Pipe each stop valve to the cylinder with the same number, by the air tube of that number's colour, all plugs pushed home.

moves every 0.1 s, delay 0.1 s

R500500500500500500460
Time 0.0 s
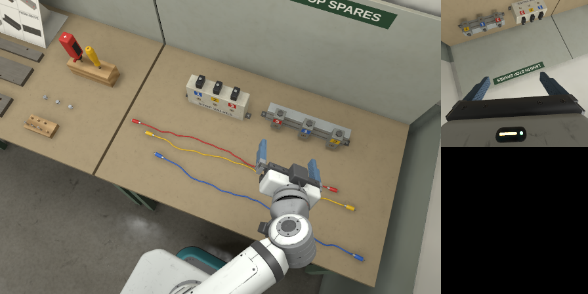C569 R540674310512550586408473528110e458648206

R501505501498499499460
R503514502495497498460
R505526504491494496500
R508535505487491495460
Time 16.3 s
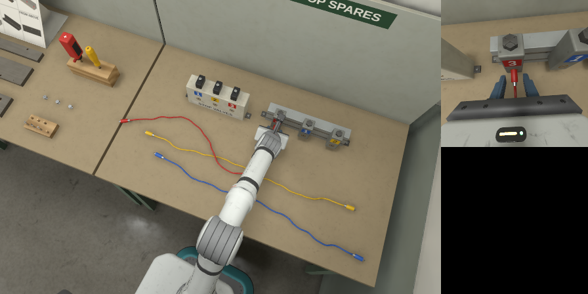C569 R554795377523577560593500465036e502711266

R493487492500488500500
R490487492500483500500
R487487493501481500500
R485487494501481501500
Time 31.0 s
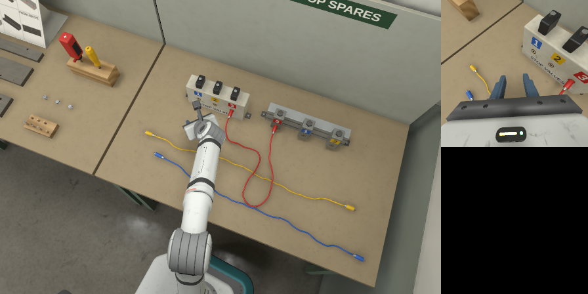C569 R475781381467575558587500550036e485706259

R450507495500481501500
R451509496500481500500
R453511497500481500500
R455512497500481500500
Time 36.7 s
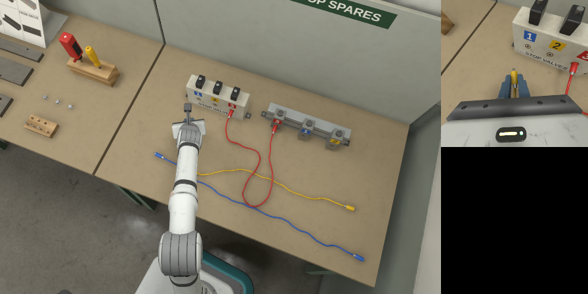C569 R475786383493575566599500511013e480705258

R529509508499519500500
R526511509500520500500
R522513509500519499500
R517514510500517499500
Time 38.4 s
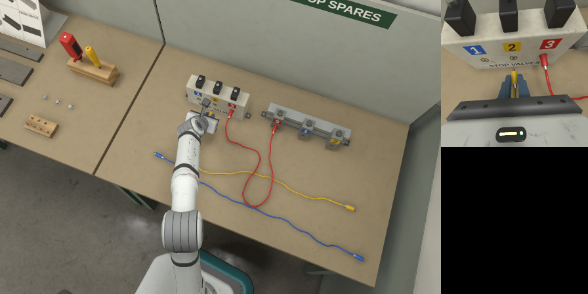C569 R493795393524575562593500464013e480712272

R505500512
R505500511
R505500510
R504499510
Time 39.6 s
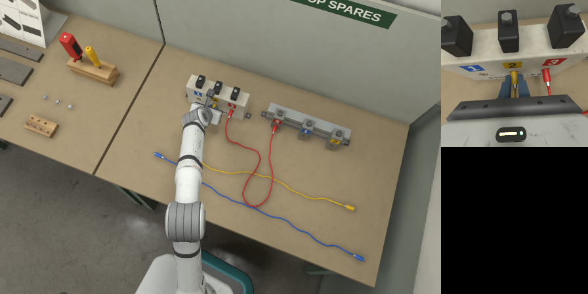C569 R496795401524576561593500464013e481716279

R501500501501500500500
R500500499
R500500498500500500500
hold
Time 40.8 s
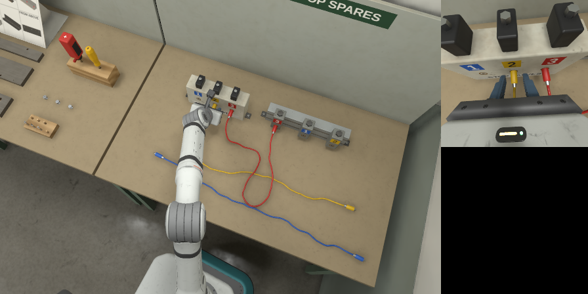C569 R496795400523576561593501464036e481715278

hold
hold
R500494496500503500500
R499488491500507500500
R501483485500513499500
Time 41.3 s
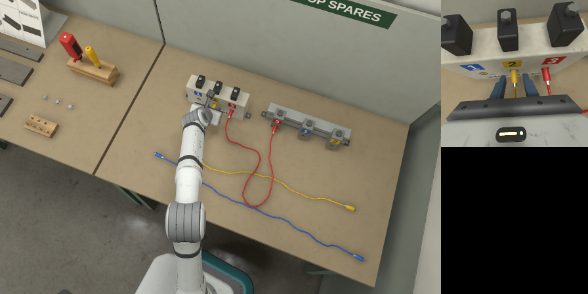C569 R496795400524576561593501462036e481715278

R505483482500518499500
R511483478500520500500
R518484475500521500500
R527485470500521499500
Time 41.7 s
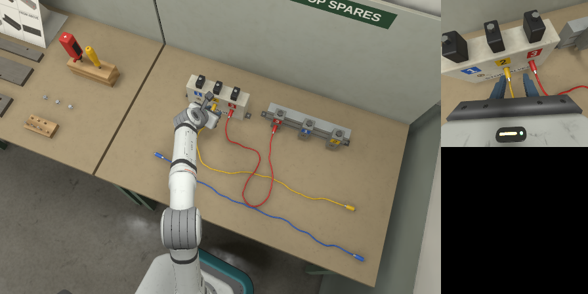C569 R497789394536575555584500445036e479712273

R535487466500520499500
R542489463500519500500
R546492461499518500500
R548495462499516500500
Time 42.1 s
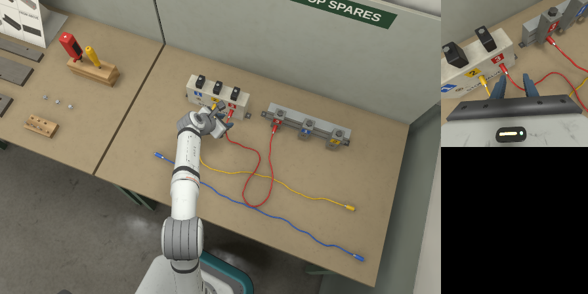C569 R509783381550575543565500424036e481709266

R548496463500515499500
R549498464500514499500
R549499465500513499500
R549500466500512500500
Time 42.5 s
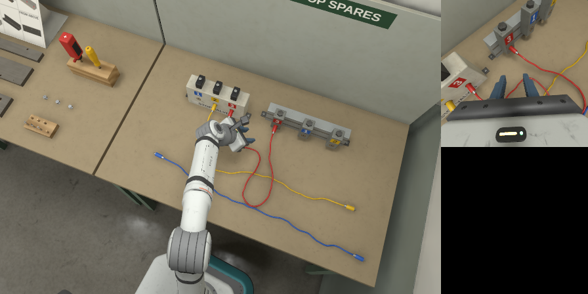C569 R532781363559575529543500410036e485706259

R549500466500511500500
R549501466499511500500
R550502466499511499500
R549503467500511499500
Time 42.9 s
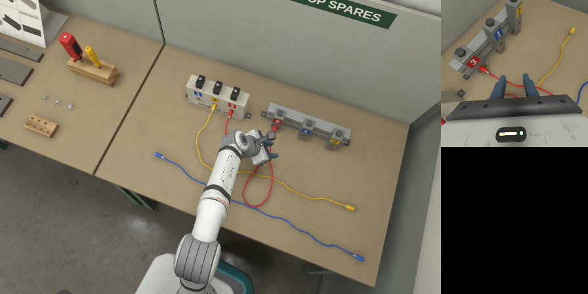C569 R550781351563575520530500405036e490704255

R549504467500511500500
R550504467500511500500
R550504468500511499500
R549505468500511499500
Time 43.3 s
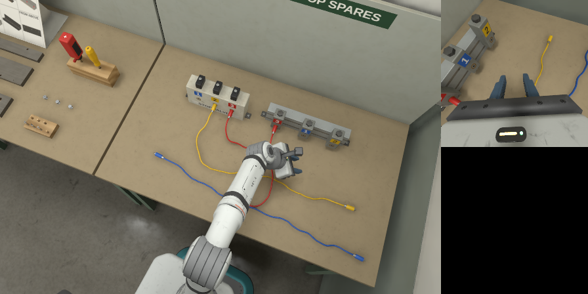C569 R574783335565575508512500401036e496704253

R549507468500511499500
R550508468500512500500
R549509468499512500500
R549511469499513499500
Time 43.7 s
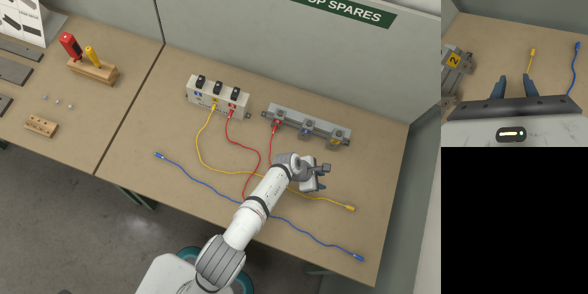C569 R592785324566575499498500400036e504706254

R547513470500515499500
R539514474500516499500
R529514480500515499500
R516511489500511499500
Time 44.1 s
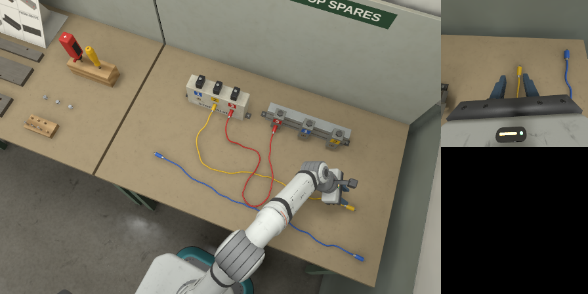C569 R614791310564575484475500403036e515712258

R507507495500507499500
hold
R500500500
hold
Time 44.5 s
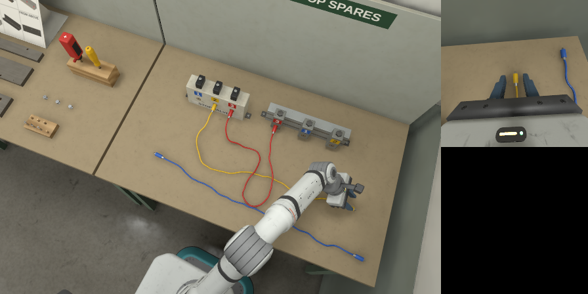C569 R618794307563574476464500407036e520715261

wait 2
R501506499
R503512498
R505520498500500501500
R506524497
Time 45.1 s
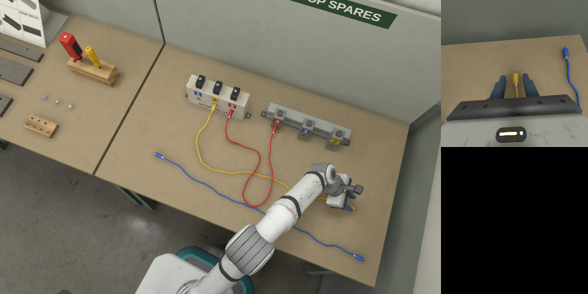C569 R619797306563574476465500406036e521715261

R505524497
R503520498
R501513499
R500508500
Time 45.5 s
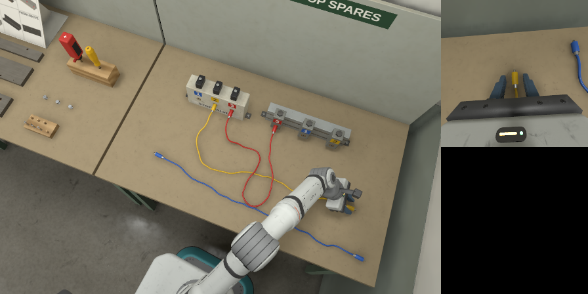C569 R621807305562575476465500407036e524718263

R500504500
hold
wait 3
R500499500500500500464
hold
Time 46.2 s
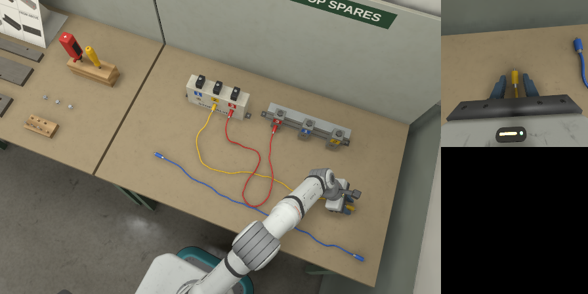C569 R621808305562575476465500406036e525719264

hold
hold
hold
hold
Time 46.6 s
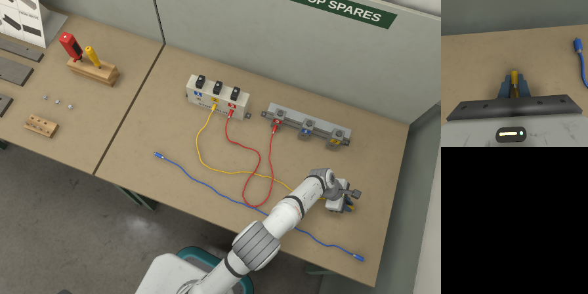C569 R621808305562575476465500406014e525719264

hold
hold
R500494500500497500500
R499487502500492500500
R498479504500487500500
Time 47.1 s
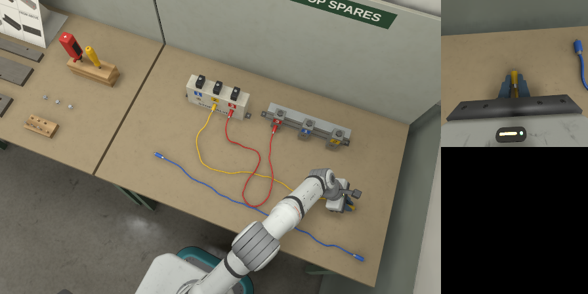C569 R621807306563574478467500405013e525718264

R497474506500483500500
R495474509500482500500
R493476510501481500500
R491480513501481500500
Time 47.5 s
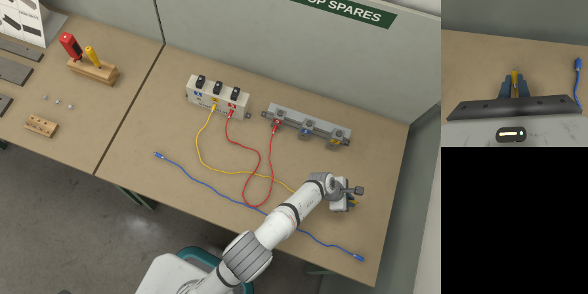C569 R620798308566574491487500401013e519713257

R490481514500481500500
R489484516500482500500
R488486517500482501500
R487489518500481501500
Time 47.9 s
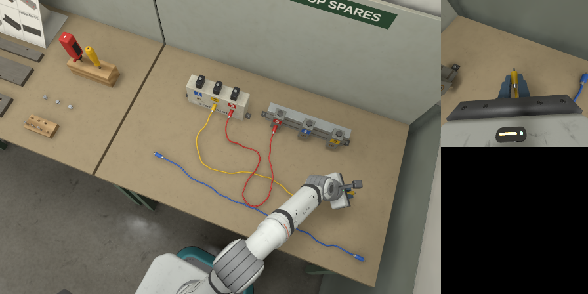C569 R615789315566574512518500402013e513708252

R487491519500481501500
R486494520500481500500
R486495521501481500500
R486497521501481500500
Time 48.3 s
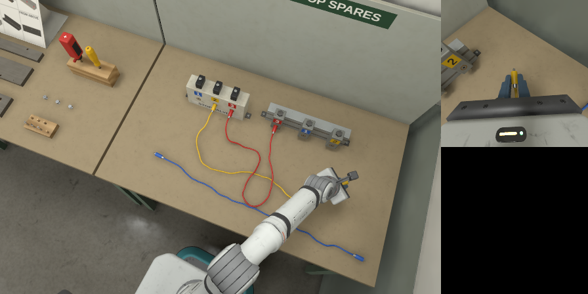C569 R610786323560575529544500410013e510707249

R488499521500481501500
R488502522500481501500
R489504523500481500500
R490506522500481500500
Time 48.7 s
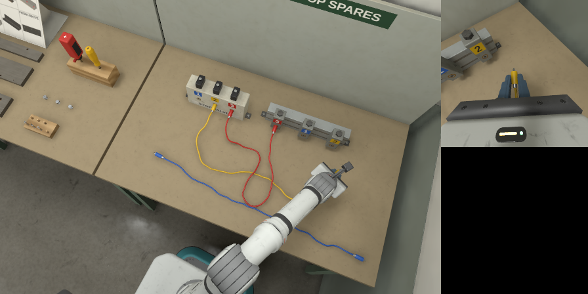C569 R605786331551575542563500423013e510706249

R492508522500481500500
R493512521501481500500
R495514520501481500500
R497513518501483500500
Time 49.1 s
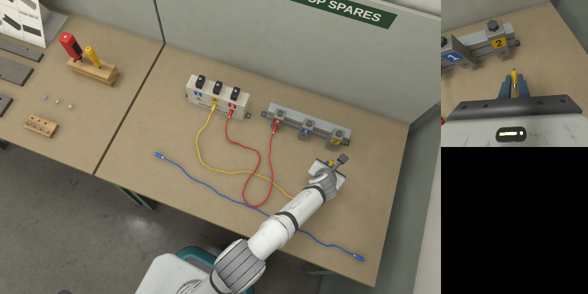C569 R601790341536575556583500445013e514709252

R499512515500485500500
R499510510500489500500
R500507506500493500500
R500503502
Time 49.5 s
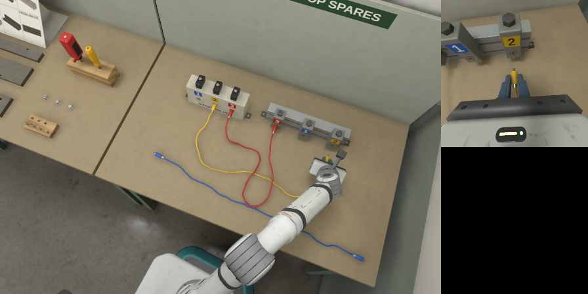C569 R601795346525575562592501462013e520713256

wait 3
R500500500
hold
hold
R503499504500499500500
R506498509
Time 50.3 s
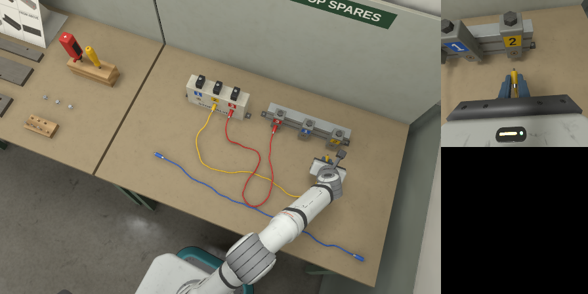C569 R601795347524574562593500463013e521713256

R507498512
R507498513
R506499512
R505500512
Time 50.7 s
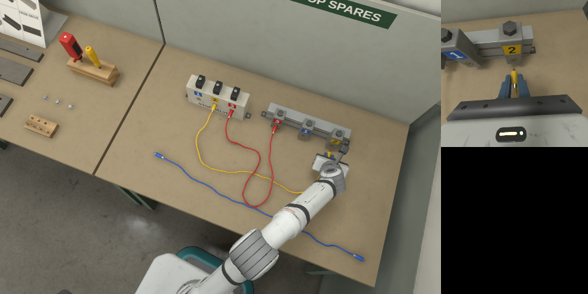C569 R603795351524575562593500464013e523716259

R504499511
R504499511
R504500511500500499500
R504500511501500499500
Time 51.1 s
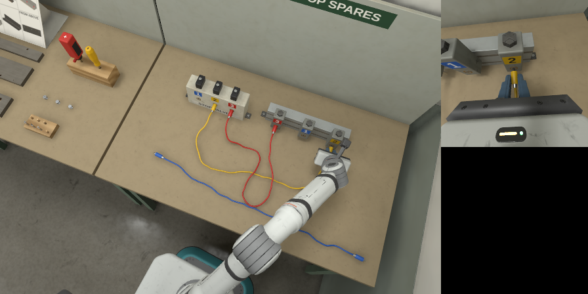C569 R605795355524575562593500464013e526718262

R505500512502500499500
R505500513
R505500513
R505500513503500498500
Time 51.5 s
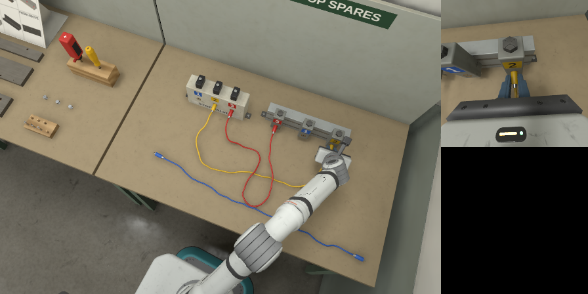C569 R606795357524575562593500464013e527720264

hold
hold
R503500508502500499500
R502500504501500499500
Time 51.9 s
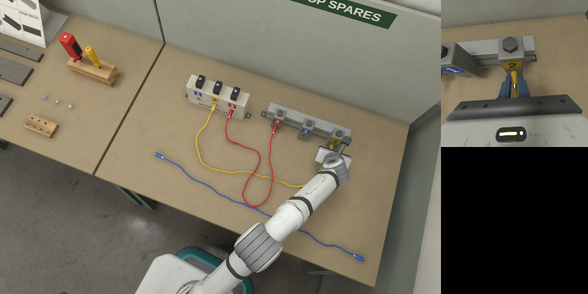C569 R606795357524575562593500464013e527720264

R500500501500500499500
R499500499500500500500
hold
R499500498
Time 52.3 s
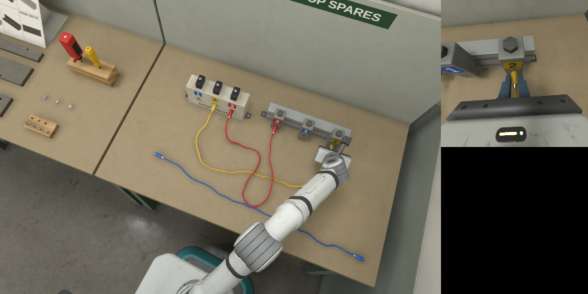C569 R606795357524575561593500464013e526719263

hold
hold
R499500498499500500523
hold
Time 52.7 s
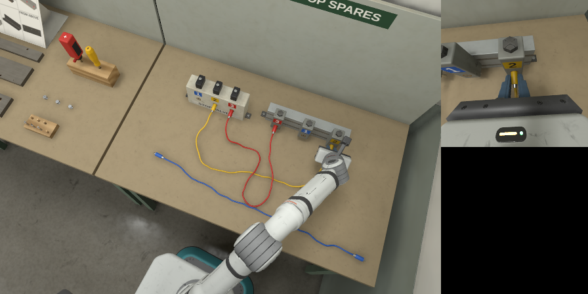C569 R606795357524575562593500464013e526719263

hold
hold
hold
R500499500
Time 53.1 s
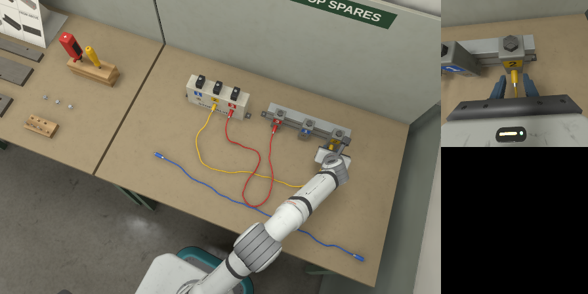C569 R606795357524575561593500464036e526719263

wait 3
R499495496500503500500
R499489491500507500500
R498484486501513500500
R499483484500518500500
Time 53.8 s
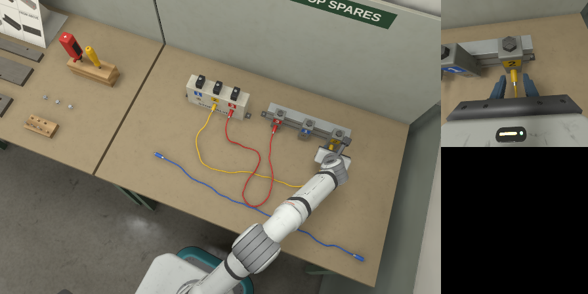C569 R605793356526575560592500461036e524717262

R499484481500520500500
R500485477500520500500
R502487472500520500500
R503488469500521500500
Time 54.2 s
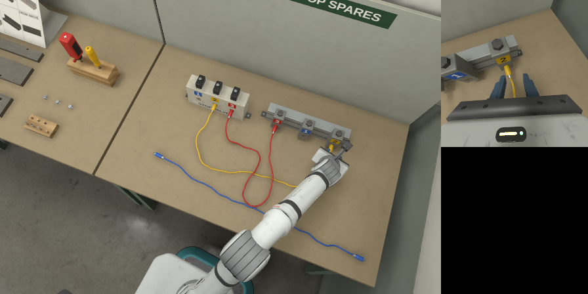C569 R605787349540575553580500440036e517712257

R504490465500521500500
R505492461500521500500
R507494456500520500500
R508496452500520500500
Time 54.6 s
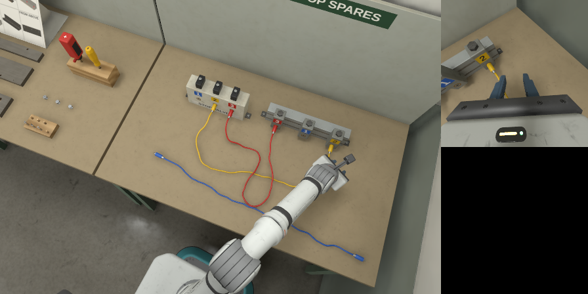C569 R607782333555575537556500417036e511707251

R509499449499521500500
R509501447499521500500
R510504444500521500500
R511505442500521500500
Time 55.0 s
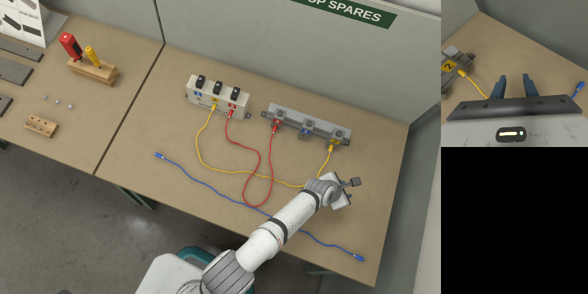C569 R610781312563575520530500405036e507704245

R512507442500521500500
R512510443499520500500
R511512445499520500500
R511513449500521500500
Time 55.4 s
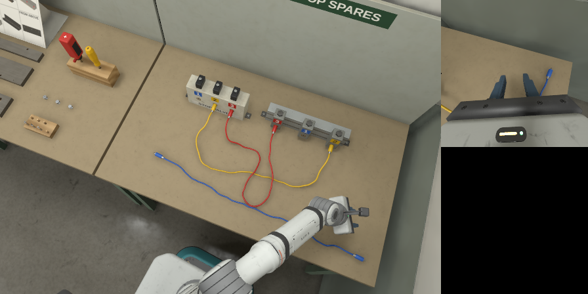C569 R615784291566575503504501400036e506703240

R510515455500521500500
R509516460499520500500
R507515470499518500500
R505513481500516500500
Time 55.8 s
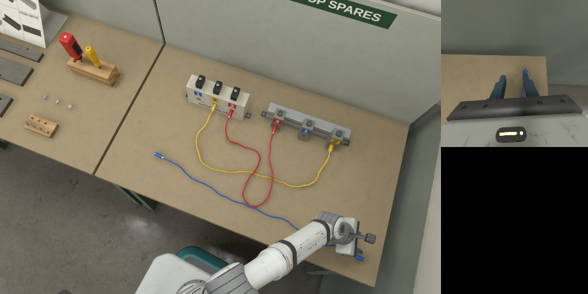C569 R619789271564575484475501403036e510704239

R502509490500512500500
R501506496500507500500
R500503499
hold
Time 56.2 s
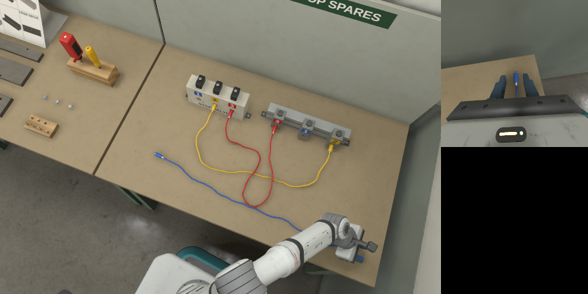C569 R621795263559575471455501411036e514706241

hold
R500499500
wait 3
R502505499500501500500
R504511497
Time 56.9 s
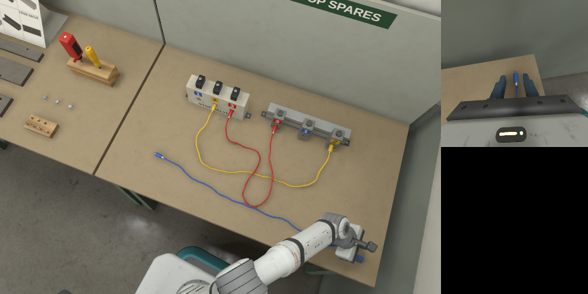C569 R621795263559575471455501411036e515706241

R506519496499501500500
R505523496
R504523497500501500500
R503519498
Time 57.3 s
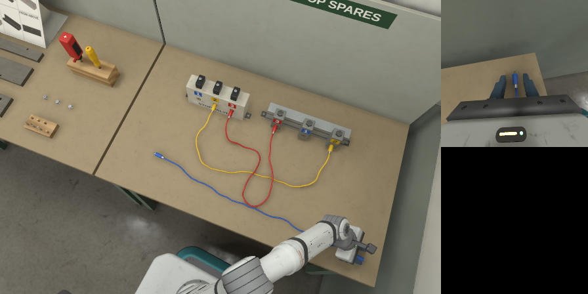C569 R623802262559575469454500411036e519708243

R501514499
R501508500
R500503499
hold
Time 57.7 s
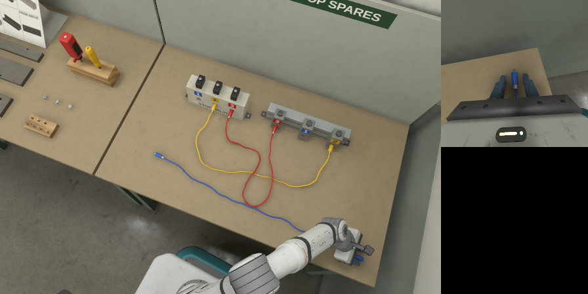C569 R624808261558575469453500412036e522710244

R500500500
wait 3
R500500500500500500464
hold
hold
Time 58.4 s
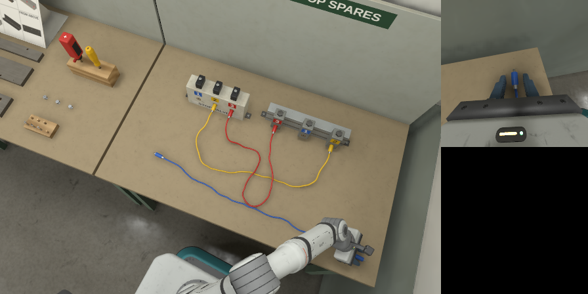C569 R624808261558575469453500412036e523710244

hold
hold
hold
hold
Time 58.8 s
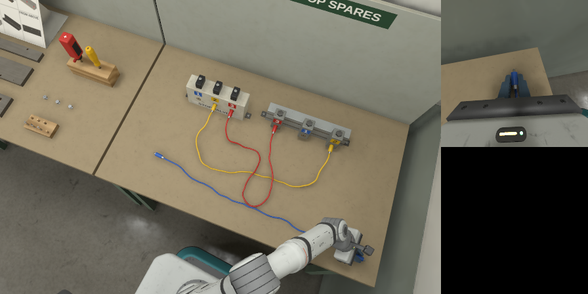C569 R624808261558575469453500412014e523710244

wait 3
R499493501500496500500
R499486504500492500500
R496478509500486500500
R492475516500482501500
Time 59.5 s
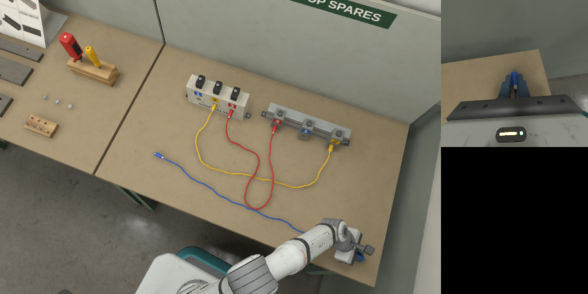C569 R624806262560575472458500409013e520709243

R487474523500480500500
R484476529500480500500
R481480535500480500500
R478482539501480501500
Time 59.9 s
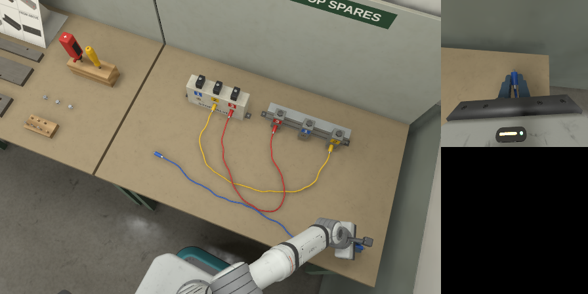C569 R619795271565575489484500401013e510704239

R474484544501479501500
R472486547501479500500
R471489550500480500500
R471491552500480500500
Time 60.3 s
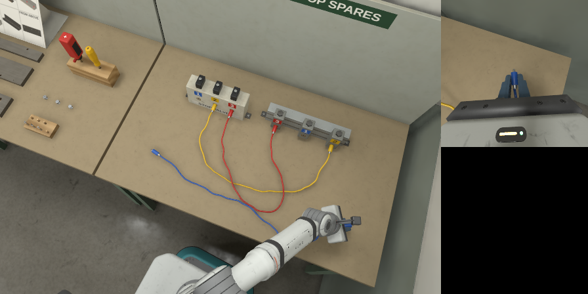C569 R609788289565575509514500401013e502702237

R470493553500480500500
R469495553501480501500
R470498554501480501500
R471500554501480501500
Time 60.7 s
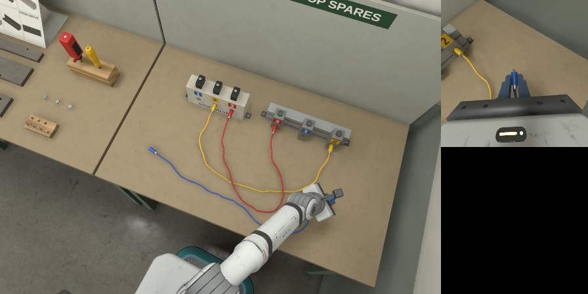C569 R598785308562575524538499407013e498701238

R473503553500479500500
R474504552500479500500
R477507549501480500500
R479509546501480501500
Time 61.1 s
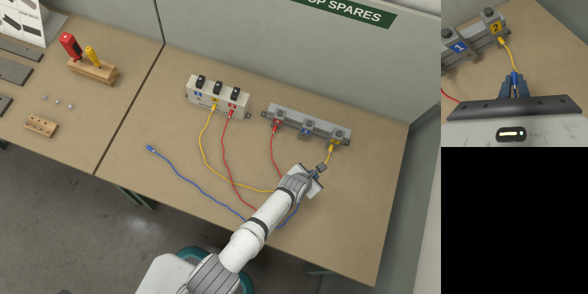C569 R584786333550575543566499425013e499702244

R483512541501479501500
R487514537500480500500
R492514529500482500500
R495514522500484501500
